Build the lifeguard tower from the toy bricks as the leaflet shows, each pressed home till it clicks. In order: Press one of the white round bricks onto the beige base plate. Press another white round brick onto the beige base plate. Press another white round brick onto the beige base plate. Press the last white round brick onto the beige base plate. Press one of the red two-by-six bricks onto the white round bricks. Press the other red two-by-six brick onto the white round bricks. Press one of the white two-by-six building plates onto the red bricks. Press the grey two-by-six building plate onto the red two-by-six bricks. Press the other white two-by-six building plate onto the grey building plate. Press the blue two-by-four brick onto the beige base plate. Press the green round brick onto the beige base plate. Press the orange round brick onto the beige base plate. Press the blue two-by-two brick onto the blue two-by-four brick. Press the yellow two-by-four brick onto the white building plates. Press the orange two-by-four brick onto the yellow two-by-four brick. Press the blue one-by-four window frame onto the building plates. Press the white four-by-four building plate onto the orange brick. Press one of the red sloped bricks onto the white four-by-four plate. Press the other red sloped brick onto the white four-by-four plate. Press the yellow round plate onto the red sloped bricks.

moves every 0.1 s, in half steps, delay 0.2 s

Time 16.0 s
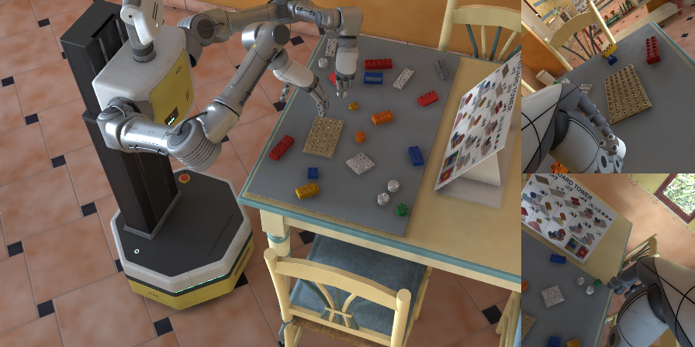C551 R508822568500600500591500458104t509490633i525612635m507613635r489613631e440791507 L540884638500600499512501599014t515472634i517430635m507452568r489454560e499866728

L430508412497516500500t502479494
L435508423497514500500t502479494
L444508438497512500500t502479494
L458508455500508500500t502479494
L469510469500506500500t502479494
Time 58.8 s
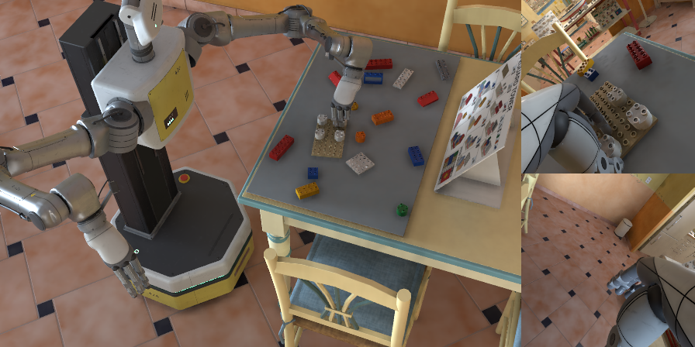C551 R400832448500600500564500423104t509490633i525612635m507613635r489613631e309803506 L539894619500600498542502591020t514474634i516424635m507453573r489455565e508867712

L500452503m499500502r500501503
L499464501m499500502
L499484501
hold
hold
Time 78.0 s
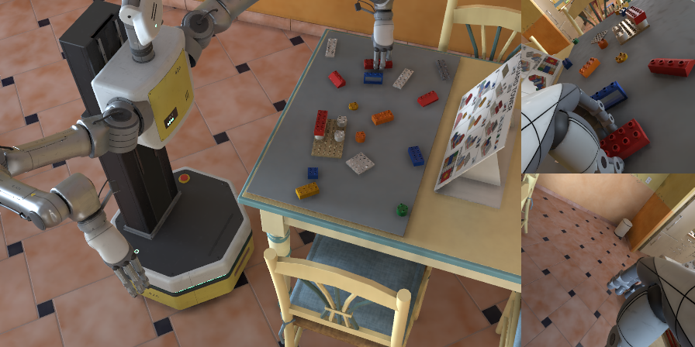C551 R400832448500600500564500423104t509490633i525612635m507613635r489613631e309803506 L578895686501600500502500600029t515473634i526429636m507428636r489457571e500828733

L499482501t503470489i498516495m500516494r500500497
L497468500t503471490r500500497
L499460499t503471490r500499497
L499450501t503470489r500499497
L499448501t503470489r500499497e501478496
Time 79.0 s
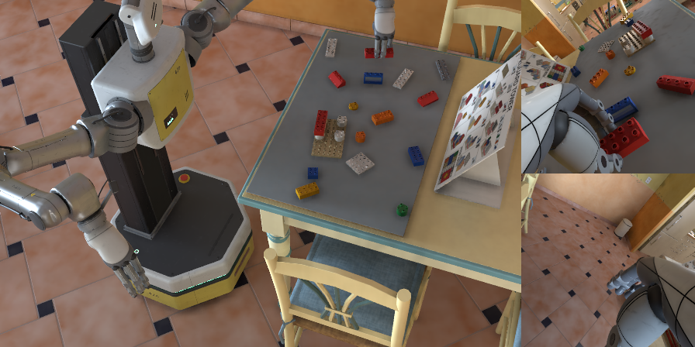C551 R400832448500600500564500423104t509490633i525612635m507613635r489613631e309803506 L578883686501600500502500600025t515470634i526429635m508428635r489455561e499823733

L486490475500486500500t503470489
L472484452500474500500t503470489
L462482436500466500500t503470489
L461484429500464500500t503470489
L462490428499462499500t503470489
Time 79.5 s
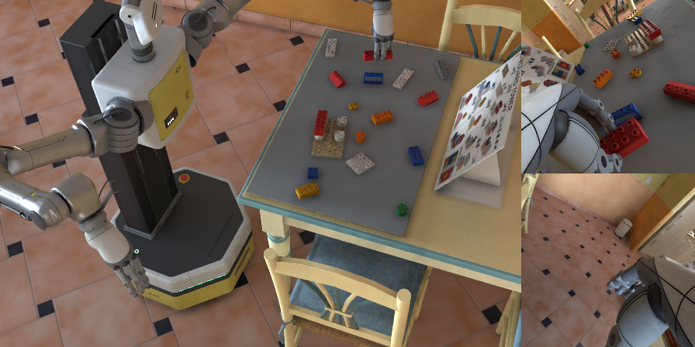C551 R400832448500600500564500423104t509490633i525612635m507613635r489613631e309803506 L575882681500600500493500600025t515470634i526429635m508428635r489453560e496821736

L461496429499462499500t503470489
L461498429499462499500t503470489
L461498429500462497500t503470489e494484500
L459500428499462499500t503470489
L459502428499464499500t503470489
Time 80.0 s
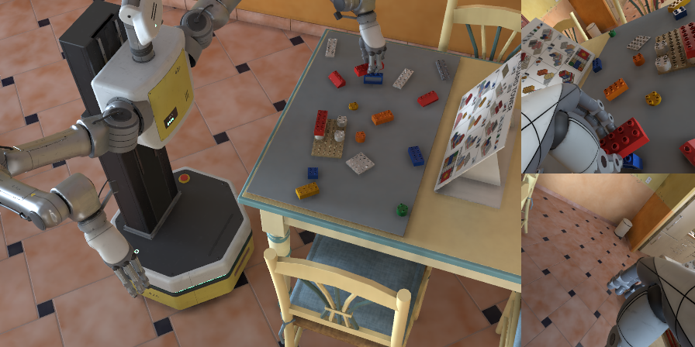C551 R400832448500600500564500423104t509490633i525612635m507613635r489613631e309803506 L566880662500600501460499592025t515470634i526429635m508428635r489453560e490817740

L461504429499464499500t503470489
L462504428499462499500t503470489
L462504428499462499500t502470489
L462504428499462499500t502470489
L462504431500462497500t502470489
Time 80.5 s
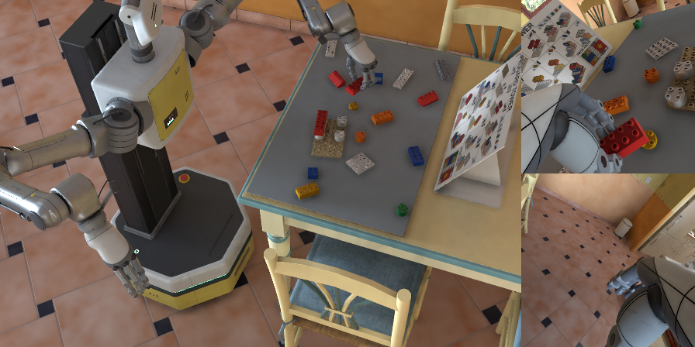C551 R400832448500600500564500423104t509490633i525612635m507613635r489613631e309803506 L556881644501600502432499573025t515470634i526429635m508428635r489453560e493817737

L462504431500462497500t502470489
L462504431499462499500t502470489
L462504431499462499500t502470489e554518424
L463504432499464499500t502470489e553516414
L466506438501468499500t502470489e548516410
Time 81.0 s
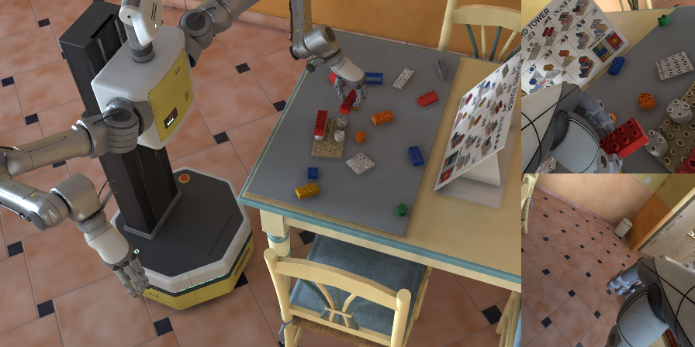C551 R400832448500600500564500423104t509490633i525612635m507613635r489613631e309803506 L546882625502600502411501546025t515470634i526429635m508428635r489453560e505823724

L473508450501474499500t502470489e537514424
L479508465500480500500t502470489e526512441
L489506483t502470489e513506468
L496502496t502470489
Lt502470489
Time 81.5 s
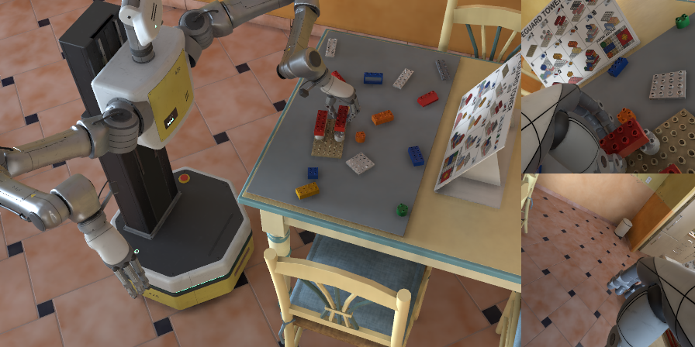C551 R400832448500600500564500423104t509490633i525612635m507613635r489613631e309803506 L539884610502600502402502521025t515470634i526429635m508428635r489453560e516827705

Lt502470489
Re506512494 Lt502470489
L500508503t502470489m498516493
L501516501501500499500t502470489
L501514501t502470489
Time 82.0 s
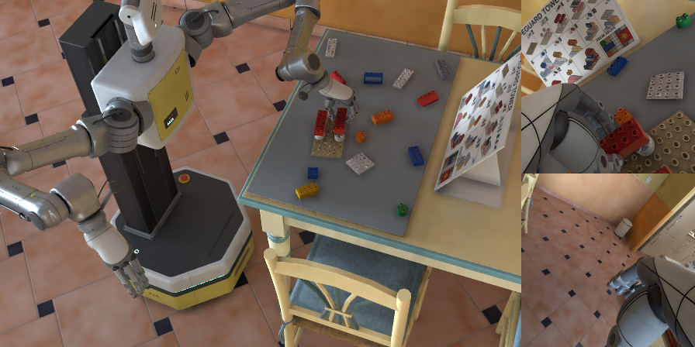C551 R400832448500600500564500423104t509490633i525612635m507613635r489613631e309804506 L539884610502600502402502520025t515470634i526429635m508428635r489453560e516827704

L499510501t502470489i498515496
L497508503t502470489
L499508501t502470489
Lt502470489
L500502503t502470489m500515494
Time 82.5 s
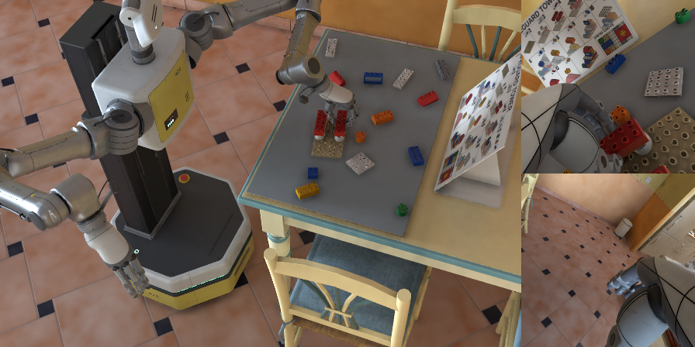C551 R400832448500600500564500423104t509490633i525612635m507613635r489613631e309805506 L539888609503600503402502520025t515470634i526428635m506429635r489453560e517829703

Lt502470489
Lt502470489
Lt503465486i498517494m499518492
L500504503t504458481i497521492m498522490
L500508503t504457480i497522492
L499512504t504457480
L499516504t504457479
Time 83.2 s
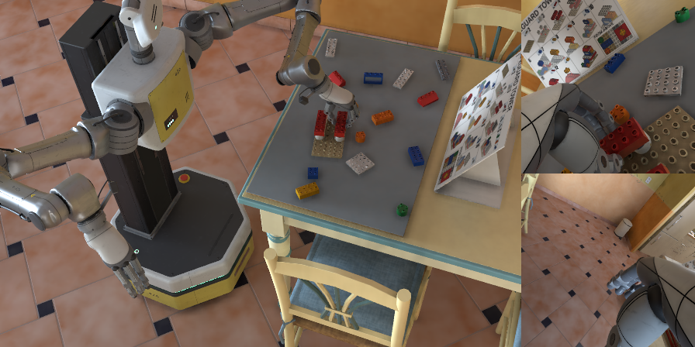C551 R400832448500600500564500423104t509490633i525612635m507613635r489613631e309805506 L539888609503600502402502520025t515470634i526429635m506429635r489453560e517830703

L499518504t504457480
L500522503t504457480
L500526503t504457480
L499526504t505457480i496522492
L499524504t505457480
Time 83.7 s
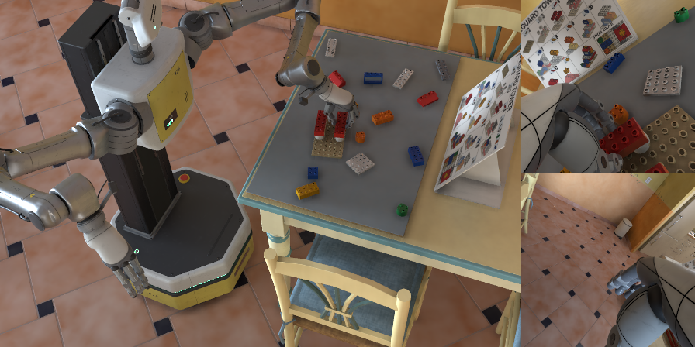C551 R399832448500600500564500423104t509490633i525612635m507613635r489613631e310804506 L539889609503600502402503520025t515470634i526429635m505429635r489453560e517831703

Lt505457480
Lt505457480
Lt505457480
L499522504t505459481i498521492m501520491
L499510504t504462484i498519494m501519492
L499498504t503471490i498514496m500514495
L500496503t501490498i499505499m499505499
L499496504500498500500t500501500i499500500m499500500
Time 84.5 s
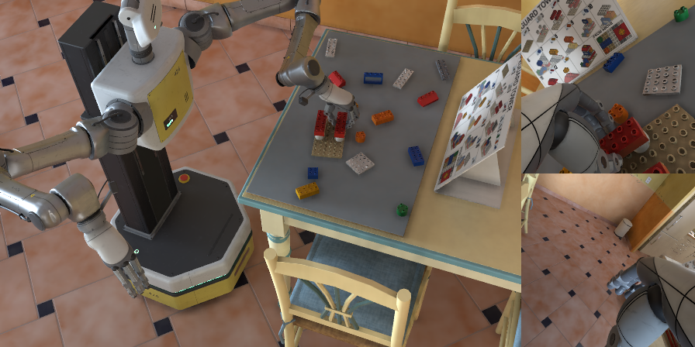C551 R400832448500600500564500423104t509490633i525612635m507613635r489613631e310805506 L539889609503600502402502520025t515470634i526429635m507429635r489453560e517831703

Lm499500500
Li500499499m499499499
L499498501t500499499
Lt500501500i500497500m499497500
Lt499506500i500494501m500494500r500501503
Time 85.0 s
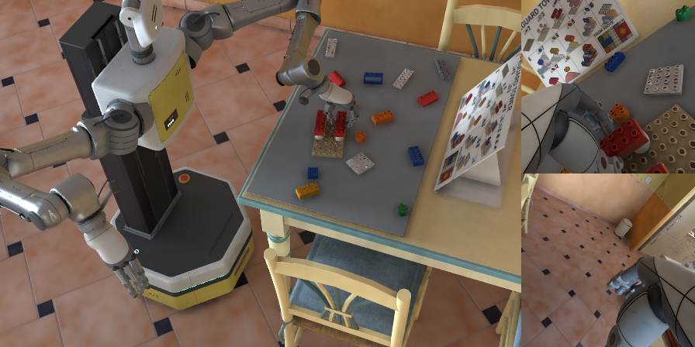C551 R400832448500600500564500423104t509490633i525612635m507613635r489613631e309805506 L539889610503600502402502519030t515473634i525427635m505427635r489453560e517831703

Li500494501m501494500r500503507
Lt499503500i500497500m502497500r500503507
L499498501r500502507
L499488501t500499500i500501500
L499474501r500500503
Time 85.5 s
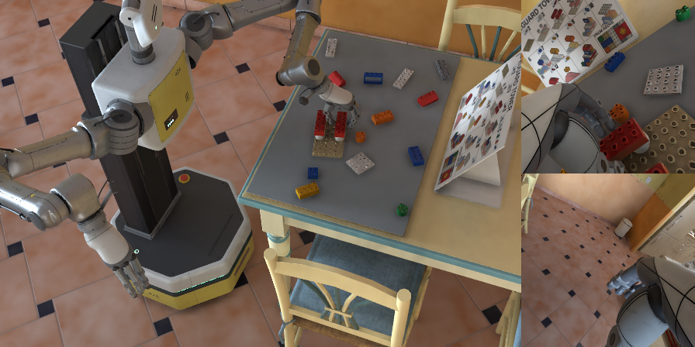C551 R400832448500600500564500423104t509490633i525612635m507613635r489613631e309805506 L539889610503600502402502519041t514478634i525421635m506421635r489456567e517831703

L500458503e497474503
L500452503e496466501
L500466503
hold
hold
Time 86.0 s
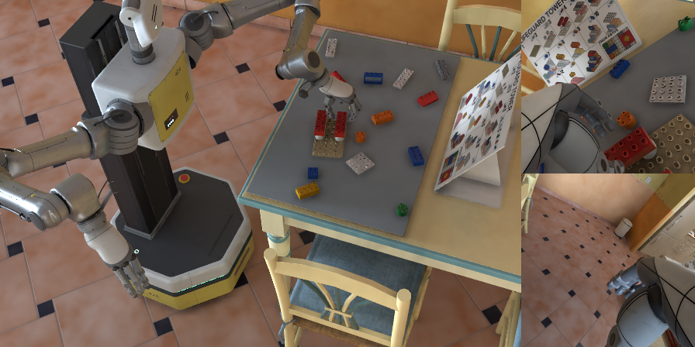C551 R400832448500600500564500423104t509490633i525612635m507613635r489613631e309804506 L539881609503600502402502519039t514477634i525422636m507422635r489456571e516826703

hold
hold
L497498503t500503501i500495501m500505498
Lt498513502i498484502m499518486
Lt496524501i495475501m499530465
Lt496528499i495472498m500525455
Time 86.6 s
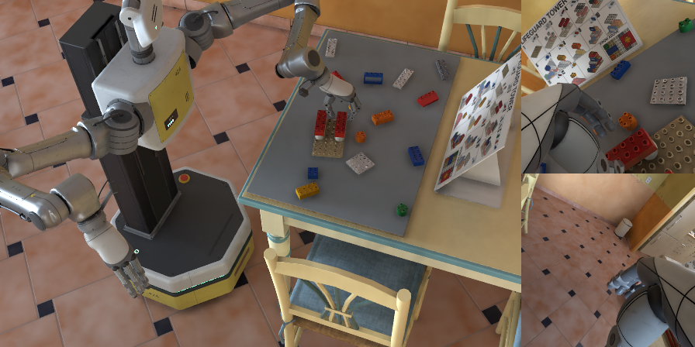C551 R400832448500600500564500423104t509490633i525612635m507613635r489613631e309805506 L539880609502600502402502519040t514478634i525421636m507422635r489456571e516825703

Lt497521497i494481496m501512462
Li495491497m501502479
hold
Lm500500497
L503500506t501496501i499500500
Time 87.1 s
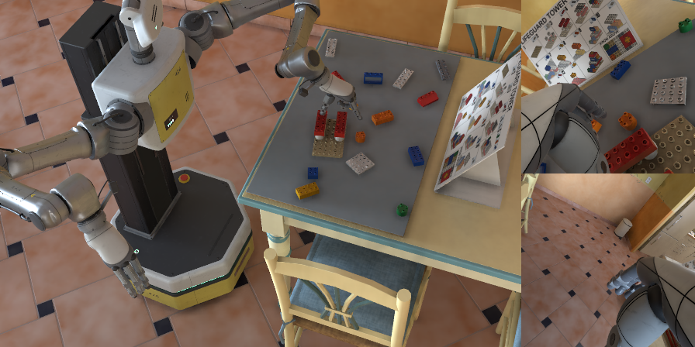C551 R400832448500600500564500423104t509490633i525612635m507613635r489613631e309805506 L539880610503600502402502519071t509509633i518391635m506453583r489456571e516825703

L523500526500506500500t501492501i500504500
L547502550497510500500t502489501i500507500
L568502571497514500500t502489500i500509500
L578504584497516500500t502490499i500509500
L583502586499516499500t502490496i500510497e459492572
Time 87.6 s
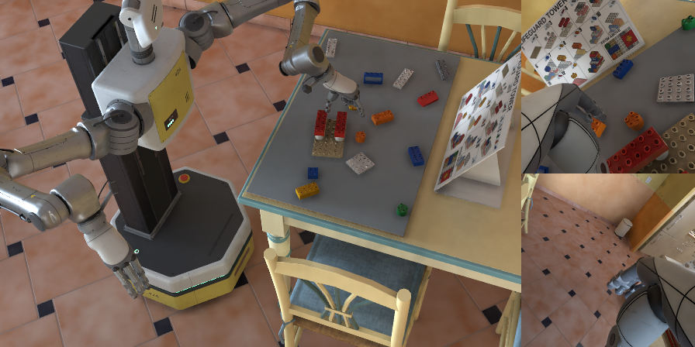C551 R400832448500600500564500423104t509490633i525612635m507613635r489613631e309805506 L543880614502600502403502523062t510502634i516396636m506453580r489456571e514825709

L583502586497516497500t502490493i500511493e459488564
L583504586497516497500t503490490i500511490
L583504586499516499500t502490492i500510491
L583504586497516500500t502490495i501509495
L582504585496516499500t501492498i501510498
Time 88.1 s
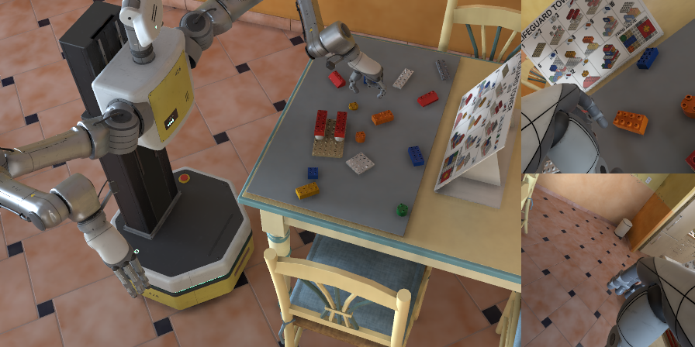C551 R400832448500600500564500423104t509490633i525612635m507613635r489613631e309804506 L564882635503600501407502537036t513485627i516413629m506453580r489456571e504823727

L583504586497516497500i501510499
L580504584497516497500i501506500
L573508577499514499500t501497500i501505500
L561512564500512497500t500496500e510506490
L544514547500508497500e511506489
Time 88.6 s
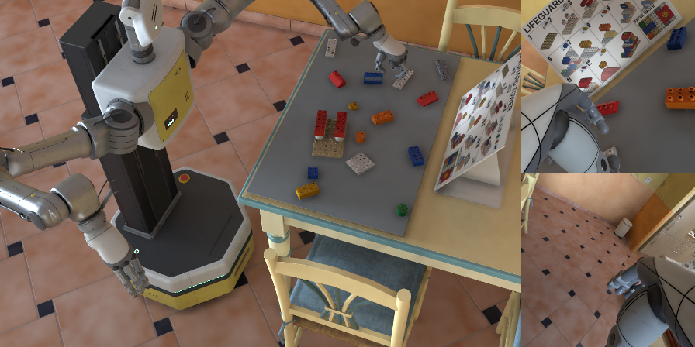C551 R400832448500600500564500423104t509490633i525612635m507613635r489613631e309804506 L586883656503600498414503550019t515475622i518427624m506453580r489456571e499823732

L530512533500506497500t501495500e509508492
L516506518t500498500i500503499e506506494
Li500501500e504502496
L499498501t500499500
hold
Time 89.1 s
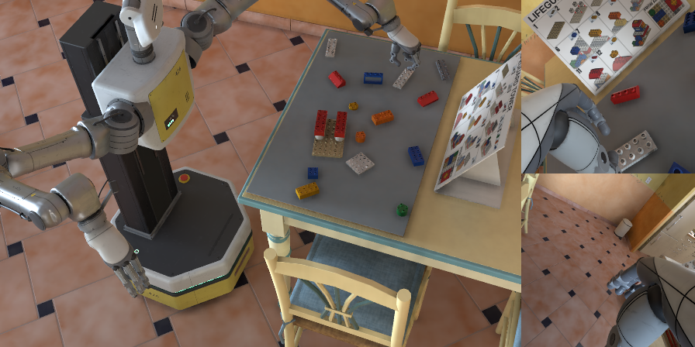C551 R400832448500600500564500423104t509490633i525612635m507613635r489613631e309804506 L597887667503600497418504557012t516469622i518430624m506453580r489456571e501825730

hold
hold
L500528500
L499554499
L499556499
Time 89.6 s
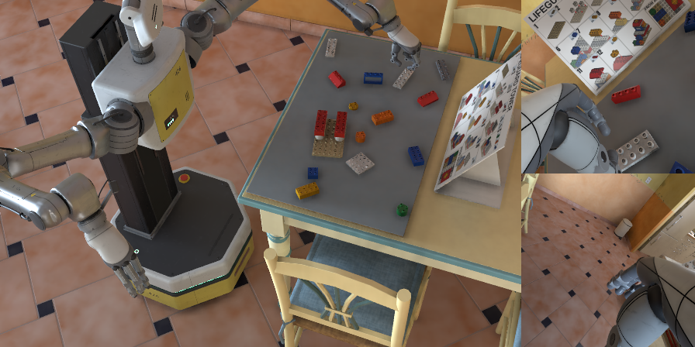C551 R400832448500600500564500423104t509490633i525612635m507613635r489613631e309804506 L597887668504600498418505556010t517469622i518430624m506453580r489456571e501825730

L499536501
L497520500
L497510500
hold
hold
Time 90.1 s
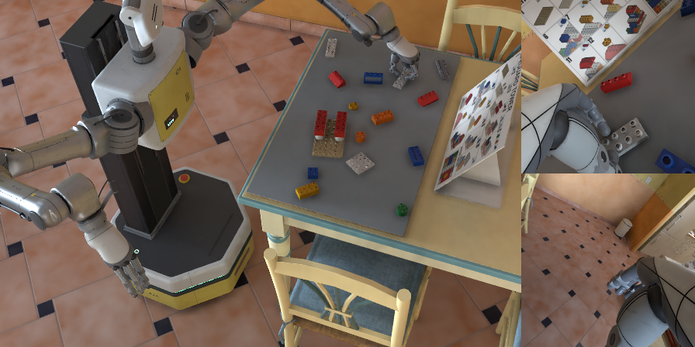C551 R400832448500600500564500423104t509490633i525612635m507613635r489613631e309804506 L597898667504600498418504556010t517468622i518430624m506453580r489456571e502829730

Lt500498500i500502500
L499498501t501495500i500505500
hold
Lt501495500i501506500
Lt500499500i500502499
Lt500495498i501505497m500500499r500500499
